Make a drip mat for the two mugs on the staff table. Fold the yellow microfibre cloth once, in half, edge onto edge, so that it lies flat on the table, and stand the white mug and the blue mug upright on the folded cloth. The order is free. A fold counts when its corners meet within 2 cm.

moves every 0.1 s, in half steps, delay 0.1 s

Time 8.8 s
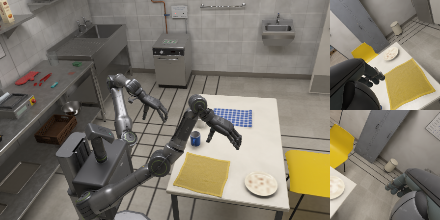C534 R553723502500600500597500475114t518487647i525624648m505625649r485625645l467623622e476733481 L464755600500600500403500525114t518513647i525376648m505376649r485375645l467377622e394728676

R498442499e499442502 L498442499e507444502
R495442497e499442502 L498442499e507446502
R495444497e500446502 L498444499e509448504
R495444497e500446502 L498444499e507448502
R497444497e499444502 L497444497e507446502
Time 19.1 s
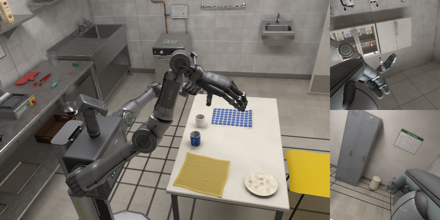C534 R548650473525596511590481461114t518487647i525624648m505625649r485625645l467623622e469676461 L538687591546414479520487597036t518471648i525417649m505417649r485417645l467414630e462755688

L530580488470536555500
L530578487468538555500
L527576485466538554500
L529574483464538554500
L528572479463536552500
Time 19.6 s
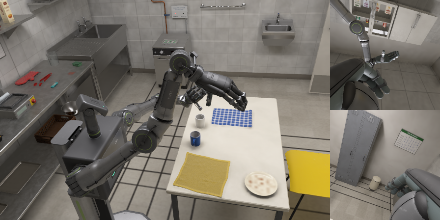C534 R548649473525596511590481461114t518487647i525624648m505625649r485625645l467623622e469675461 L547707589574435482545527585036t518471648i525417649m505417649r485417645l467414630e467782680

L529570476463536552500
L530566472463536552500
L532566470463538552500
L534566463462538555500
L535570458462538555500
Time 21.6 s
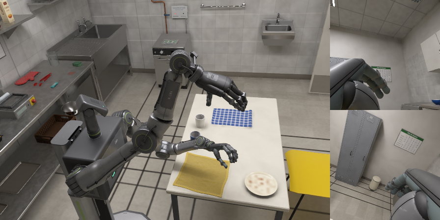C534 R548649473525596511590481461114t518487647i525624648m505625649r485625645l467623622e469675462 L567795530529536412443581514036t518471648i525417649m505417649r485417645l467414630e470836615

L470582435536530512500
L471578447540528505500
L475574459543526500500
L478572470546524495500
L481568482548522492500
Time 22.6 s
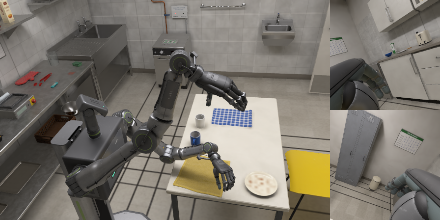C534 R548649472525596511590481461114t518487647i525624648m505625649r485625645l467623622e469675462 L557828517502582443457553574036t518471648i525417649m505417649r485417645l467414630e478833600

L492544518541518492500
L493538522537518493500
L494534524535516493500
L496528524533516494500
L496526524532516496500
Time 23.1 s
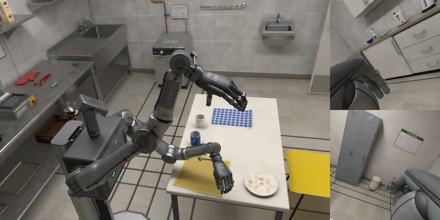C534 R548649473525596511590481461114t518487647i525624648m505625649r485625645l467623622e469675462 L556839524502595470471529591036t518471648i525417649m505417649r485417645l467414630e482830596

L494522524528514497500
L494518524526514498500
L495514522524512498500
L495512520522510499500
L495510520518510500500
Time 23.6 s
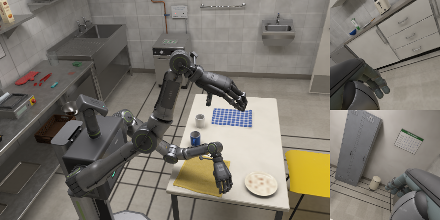C534 R548649473525596511590481461114t518487647i525624648m505625649r485625645l467623622e469675462 L556843529501599486480513597036t518471648i525417649m505417649r485417645l467414630e485828594

L496508517516508500500
L496504516515508501500
L497504513513506501500
L496502509511504501500
L496502507
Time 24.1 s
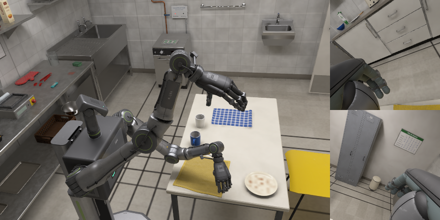C534 R548649472525596511590481461114t518487647i525624648m505625649r485625645l467623622e469675462 L555845533500600497486503599036t518471648i525417649m505417649r485417645l467414630e486826593

L497500505504502499500
hold
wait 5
L500496500
hold
hold
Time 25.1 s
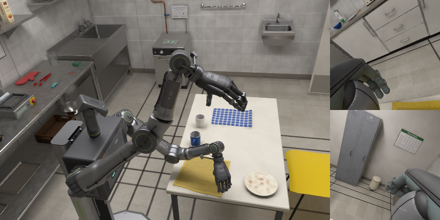C534 R548649472525596511590481461114t518487647i525624648m505625649r485625645l467623622e469675462 L555845534500600500487500599036t518471648i525417649m505417649r485417645l467414630e487826593

hold
L498502500
L499518502
L499538504
L499552506502500501500
L499554506
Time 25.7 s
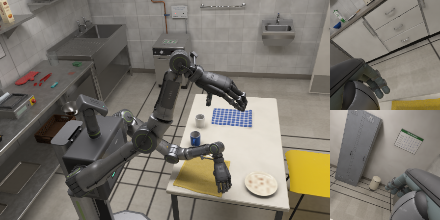C534 R548649472525596511590481461114t518487647i525624648m505625649r485625645l467623622e469675462 L555848534500600500487500599036t518471648i525417649m505417649r485417645l467414630e486827593

L499542504
L499526502
L499512502
L498504500
L498504500
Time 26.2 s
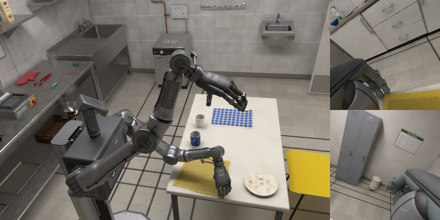C534 R548649472525596511590481461114t518487647i525624648m505625649r485625645l467623622e469675462 L556856536499600501487499599036t518471648i525417649m505417649r485417645l467414630e484829593

L498504499
L498506499
L498506499
L498506500
hold
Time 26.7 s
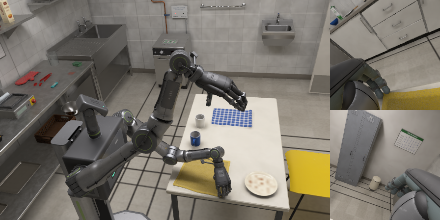C534 R548649472525596511590481461114t518487647i525624648m505625649r485625645l467623622e469675462 L556858536499600501487499599036t518471648i525417649m505417649r485417645l467414630e483829593

hold
L498498499
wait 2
L498498499
L498500499
L498504500
L498506500
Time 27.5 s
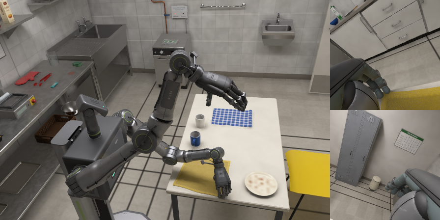C534 R548649472525596511590481461114t518487647i525624648m505625649r485625645l467623622e469675462 L556859536500600501487499599036t518471648i525417649m505417649r485417645l467414630e483829593

L498506500
L498504499
hold
L498504500
hold
Lt500500499
Lm499499500
hold
Lt499501500
L498502500500500500500t500497500i500503500m500503500r500504500l500504500
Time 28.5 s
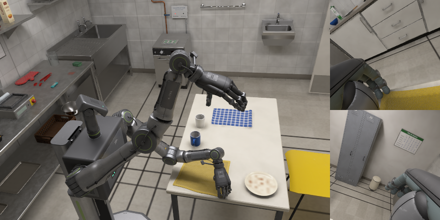C534 R548649472525596511590481461114t518487647i525624648m505625649r485625645l467623622e469675462 L556859536500600500487500599036t518472647i525418649m504418648r485417645l467414630e483829593

Li500504500r500505500l500505500
Li500504500m501504500r500505500l500505500
Lt500497500i500504500m500504500r500505500l500505500
Lt500497501i500504500m500503501r500505500l500505500
Lt500497500i500504500m500503501r500505500l500505500
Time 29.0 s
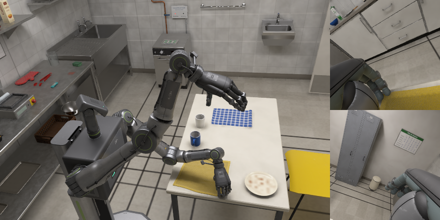C534 R548649472525596511590481461114t518487647i525624648m505625649r485625645l467623622e469675462 L556859536500600500487500599029t518469648i525423649m505423648r485424645l467421630e483829593

Lt500495500i500505500m500504500r500505500l500505500
Lt500494500i500505500m500505500r500505500l500504500
Li500505500m500504500r500505500l500504500
Lt500495500i500505500m500504500r500505500l500504500
Lt500494500i500505500m500504500r500505500l500504500
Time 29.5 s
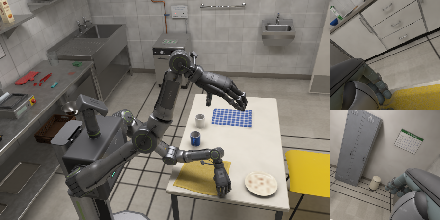C534 R548649472525596511590481461114t518487647i525624648m505625649r485625645l467623622e469675462 L556859536500600500487500599017t518464648i525430649m505429649r485432645l468428630e483829593

Lt500494500i500505500m500504501r500505500l500505500
Lt500493500i500505500m500504501r500505500l500505500
Lt500493499i500506500m500505500r500505500l500505500
Lt500492500i500506500m500505500r500505500l500505500
Lt500493500i500507499m500505500l500505500
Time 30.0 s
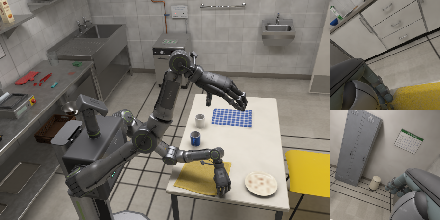C534 R548649472525596511590481461114t518487647i525624648m505625649r485625645l467623622e469675462 L556859536500600500487500599003t518457649i525437650m505436649r485440645l467436630e483829593

Lt500497499m500506500
Lt500492498i500504499m500502499
Lt502480494i499510497m501504498
Lt503469489i498515494m501506496
Lt504463484i498519492m501509495
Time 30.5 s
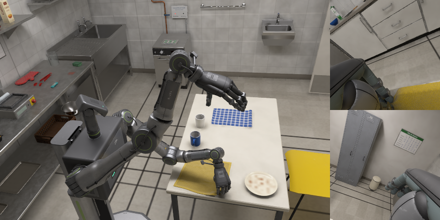C534 R548649472525596511590481461114t518487647i525624648m505625649r485625645l467623622e469675462 L556859536500600500487500599000t518456650i525439650m505439650r485442645l468440630e483829593

hold
Lt505464485
hold
L499490506
L505466519
L511442534
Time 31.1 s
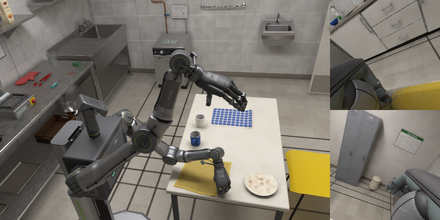C534 R548649472525596511590481461114t518487647i525624648m505625649r485625645l467623622e469675462 L556859536500600500487499599000t515455649i520439649m505439649r485442645l468440630e483829593

L516424548
L516426550
L515436546
L512456532
L506476517
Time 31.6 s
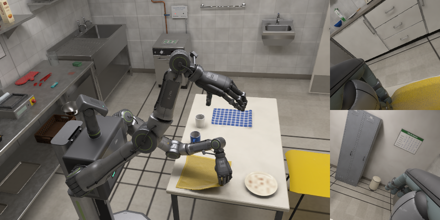C534 R548649473525596511590481461114t518487647i525624648m505625649r485625645l467623622e469675462 L559845545500600500487500599000t515455649i520439649m505439649r485442645l468440630e489824601

hold
L498496500
hold
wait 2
L507480521500496500500
L517464543500494500500
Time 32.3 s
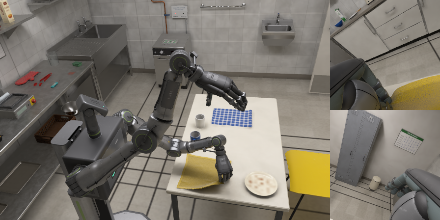C534 R548649473525596511590481461114t518487647i525624648m505625649r485625645l467623622e469675462 L560844547500600500487500599000t515455649i520439649m505439649r485442645l468440630e490822603

L528448571500490500500
L534448588500488500500
L537462602500488500500
L541480607500488500500
L539506608500488500500
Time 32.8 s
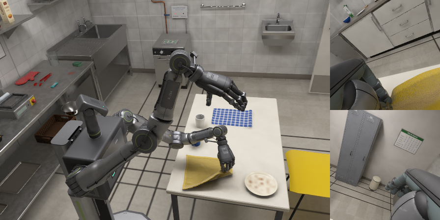C534 R548649473525596511590481461114t518487647i525624648m505625649r485625645l467623622e469675462 L566835563500600500480500598000t515455649i520439649m505439649r485442645l468440630e494815615

L540526605500486498500
L536546598500486498500
L535560592500486498500
L531572583502488500500
L526578574502488500500
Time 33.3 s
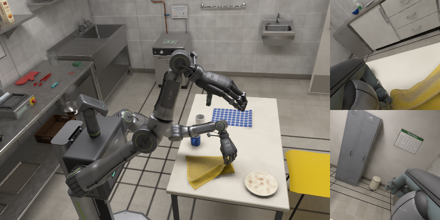C534 R548649473525596511590481461114t518487647i525624648m505625649r485625645l467623622e469675461 L575843584500600499471501596000t515455649i520439649m505439649r485442645l468440630e493811628

L520570555501490498500
L513558538501492498500
L505534521
hold
hold
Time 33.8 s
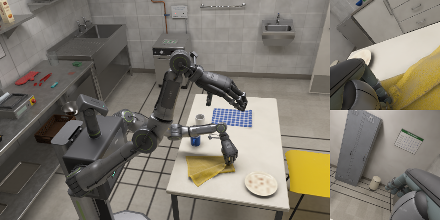C534 R548649473525596511590481461114t518487647i525624648m505625649r485625645l467623622e469675461 L579856594500600500465500594000t515455649i520439649m505439649r485442645l468440630e491811631

hold
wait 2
L495476489
L491452480
L488428470
L486418466
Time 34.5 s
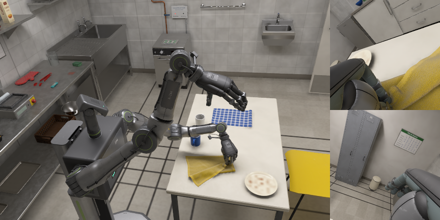C534 R548649473525596511590481461114t518487647i525624648m505625649r485625645l467623622e469675461 L578854593500600500465500594000t515455649i520439649m505439649r485442645l468440630e491811632

L486416468
L485416471
L486422477
L488436484
L491466506
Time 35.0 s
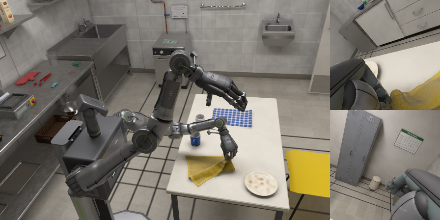C534 R548649473525596511590481461114t518487647i525624648m505625649r485625645l467623622e469675461 L576837587501600500465500594000t515455649i520439649m505439649r485442645l468440630e493808632

L495496530
L496524552
L499540562
L500554560
L504562549
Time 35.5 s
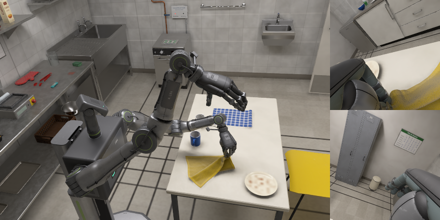C534 R548649473525596511590481461114t518487647i525624648m505625649r485625645l467623622e469675461 L575836593500600500465500594000t515455649i520439649m505439649r485442645l468440630e492807637

L507570537
L507574527
L506570517
L504560509
L501538504
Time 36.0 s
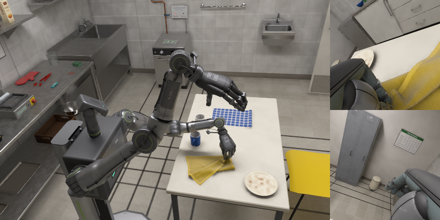C534 R548649472525596511590481461114t518487647i525624648m505625649r485625645l467623622e469676461 L577851601500600500465500594000t515455649i520439649m505439649r485442645l468440630e489809638

hold
hold
hold
Lt506465485i503518493m500508496
Lt505476490i503510496m500501497r499494500l498494501
Lt503499497i503493500m500489500r499484501l498488501
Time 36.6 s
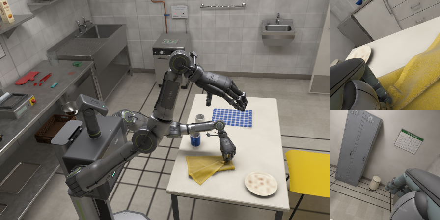C534 R548649473525596511590481461114t518487647i525624648m505625649r485625645l467623622e469675461 L577856602500600500465500594000t515455649i521439649m505439649r485442645l468440630e489810637

Lt502514499i503480500m500479501r500480501l499480501
Lt502519500i502481499m500483500r501481500l500485500
Lt501517501i501485500m500489500r501489499l501492499
Lt500506500i500495500l501493499
Li500499500m500499500
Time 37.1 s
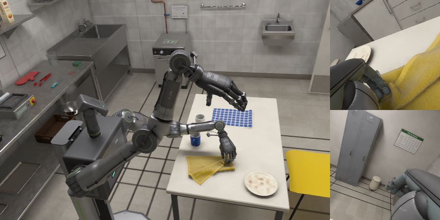C534 R548649473525596511590481461114t518487647i525624648m505625649r485625645l467623622e469675461 L577856602500600500465500594035t518471648i525418649m505418649r485418645l466420631e489810637

hold
hold
L498492499
L498466499
L493438496500498500500
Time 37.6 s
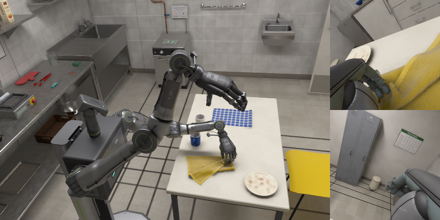C534 R548649473525596511590481461114t518487647i525624648m505625649r485625645l467623622e469675461 L577856602500600500465500594036t518472648i525417649m505417649r485417645l467414630e489810637

L471426476500494500500
L443434452500490500500
L416456428500488500500
L398476414500486500500
L390490405498486500500
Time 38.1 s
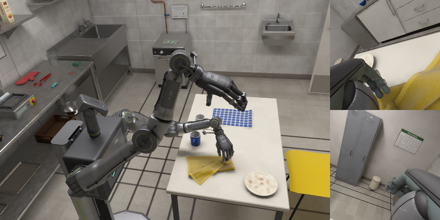C534 R548649473525596511590481461114t518487647i525624648m505625649r485625645l467623622e469675461 L566844592501600501459500591036t518472648i525417649m505417649r485417645l467414630e482814641

L387496402498486500500
L388496404498486500500
L387498402499486502500
L388498404499486502500
L388500404499486502500
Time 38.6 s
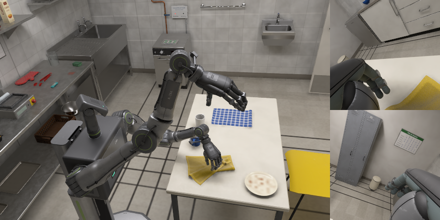C534 R548649473525596511590481461114t518487647i525624648m505625649r485625645l467623622e469675461 L546844574501600500450500587036t518472648i525417649m505417649r485417645l467414630e472827636

L393508407500488500500
L400520413500488500500
L424532434500490500500
L448540457500492502500
L472534478
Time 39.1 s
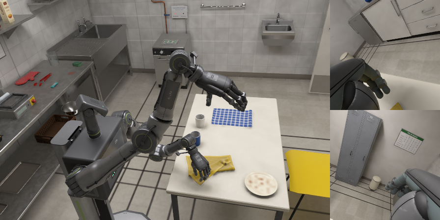C534 R548649472525596511590481461114t518487647i525624648m505625649r485625645l467623622e469675462 L526847557501600500443501582036t518472648i525417649m505417649r485417645l467414630e457843615

L487520491500498502500
hold
hold
hold
L511504512
L522514523
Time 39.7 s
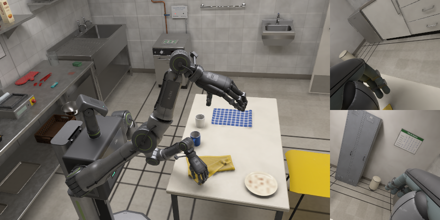C534 R548649473525596511590481461114t518487647i525624648m505625649r485625645l467623622e469675462 L524851555500600500442500581036t518472648i525417649m505417649r485417645l467414630e452846611

L526530529
L522540523498500499500
L512542514
L504534507
L499522502
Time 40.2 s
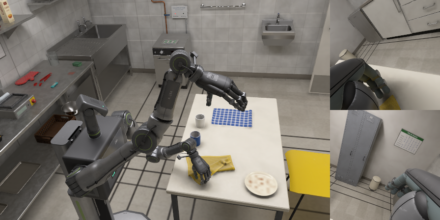C534 R548650473525596511590481461114t518487647i525624648m505625649r485625645l467623622e469675462 L528857560500600500442500581036t518472648i525417649m505417649r485417645l467414630e452845616

hold
hold
Lt500497500i500504500m500503500r500504500l500504500
Lt500496500i500505500m500505500r500505500l500505500
Li500505500r500505500l500505500
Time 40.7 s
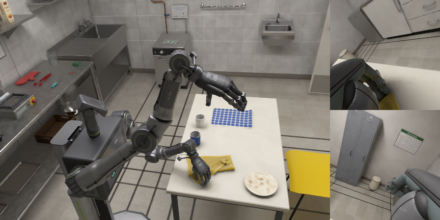C534 R548649472525596511590481461114t518487647i525624648m505625649r485625645l467623622e469675462 L529859560500600500442501581035t518471648i525418649m505418649r485418645l467415630e450846616

Lt500496500i500505500m500505500r500505500l500505500
Lt500496500i500505500m500505500r500505500l500505500
Lt500496500i500506500m500505500r500505500l500506500
Lt500495500i500506500m500505500r500505500l500506500
Lt500495500i500506500m500505500r500505500l500506500
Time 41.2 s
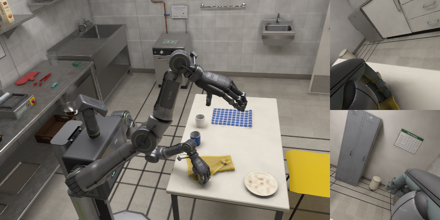C534 R548649473525596511590481461114t518487647i525624648m505625649r485625645l467623622e469675462 L529859560500600500442500581023t518468648i525427649m505426649r485426645l467424630e450846616

Lt500495500i500506500m500505500r500505500l500506500
Lt500494500i500506500m500505500r500505500l500506500
Lt501494500i500506500m500505500r500505500l500506500
Lt501494500i500507500m500505500r500505500l500506500
Lt501493500i500507499m500505500r500505500l500506500
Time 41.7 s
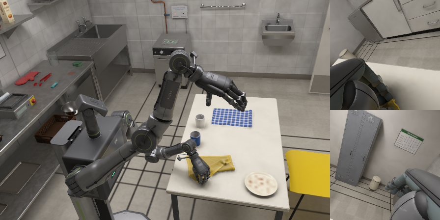C534 R548649473525596511590481461114t518487647i525624648m505625649r485625645l467623622e469675462 L529859560500600500442500581009t517462648i525436650m505434649r485434645l467434630e450846616

Lt501498500m500505500r500506500
Lm500505500r500505500
Lt501490498i499504499m500501499
Lt502479494i499510497m500503498l500501500
Lt503469488i498516493m501506496
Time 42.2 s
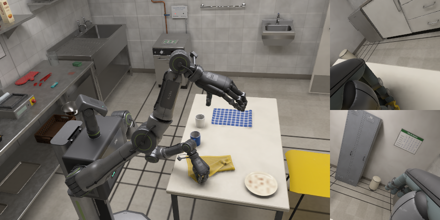C534 R548649472525596511590481461114t518487647i525624648m505625649r485625645l467623622e469675462 L529859560501600500442500581002t517460649i525440649m505440649r485442645l467440630e450846616

Lt504466486i498518492m501508496
hold
L497492505t504468487
L494468516
L489444530
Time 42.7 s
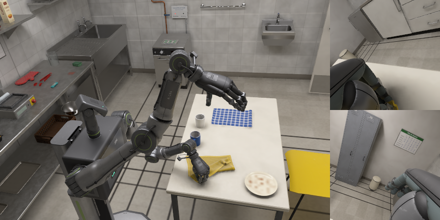C534 R548649472525596511590481461114t518487647i525624648m505625649r485625645l467623622e469675462 L528859560500600500442501581000t516457648i522439650m505440649r485442645l467440630e450846616

L485424541500500500500
L483424547
L484436545
L487454532
hold
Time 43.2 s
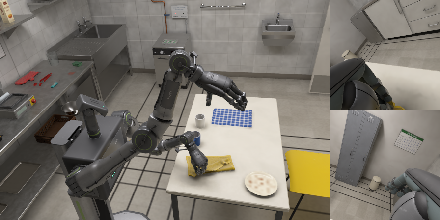C534 R548649473525596511590481461114t518487647i525624648m505625649r485625645l467623622e469675462 L526847568501600500441501581000t516457648i522439650m505440649r485442645l467440630e455839630

hold
L498496500
hold
hold
L493482520500502500500
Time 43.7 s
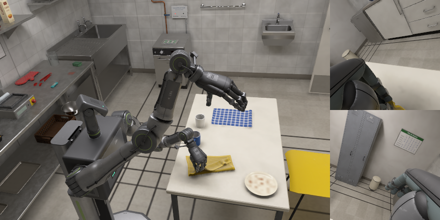C534 R548650472525596511590481461114t518487647i525624648m505625649r485625645l467623622e469675461 L526844570500600500441500581000t516457648i522439650m505440649r485442645l467440630e457837634

L486466545
L478450571500504500500
L474448587500504500500
L470458598500506500500
L468474603
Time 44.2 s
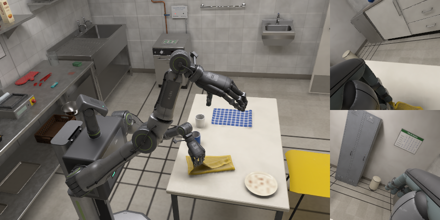C534 R548649473525596511590481461114t518487647i525624648m505625649r485625645l467623622e469675462 L523837580500600500443501582000t516457648i522439650m505440649r485442645l467440630e457827650

L468498605500504502500
L468520603500504502500
L470542596500506502500
L474560587
L478576569500504500500
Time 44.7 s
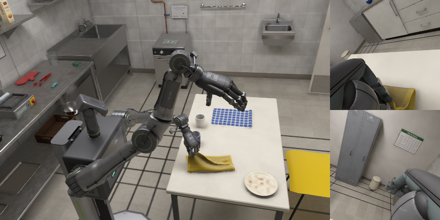C534 R548649473525596511590481461114t518487647i525624648m505625649r485625645l467623622e469675461 L517838601500600500446500584000t516457648i522439650m505440649r485442645l467440630e444806678

L484586553500504500500
L488580534
L493566520502504500500
L496540507
hold
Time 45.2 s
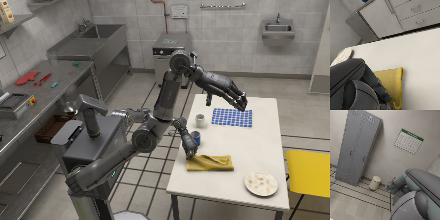C534 R548649473525596511590481461114t518487647i525624648m505625649r485625645l467623622e469675461 L514854612499600499448500586000t516457648i522439650m505440649r485442645l467440630e432807680

hold
hold
hold
hold
hold
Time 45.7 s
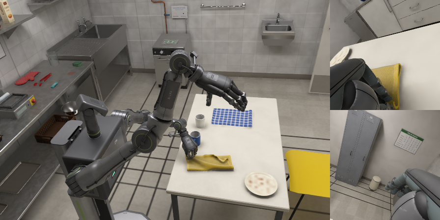C534 R548649473525596511590481461114t518487647i525624648m505625649r485625645l467623622e469675461 L514856613500600500449500586000t516457648i522439650m505440649r485442645l467440630e431809679

hold
hold
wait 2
Lt505471489i501517493m500505497r500498500l500498500
Lt503486495i502503498m500495499r499492500l499494500
Lt502507499i503488501m500482501r499480500l498480501
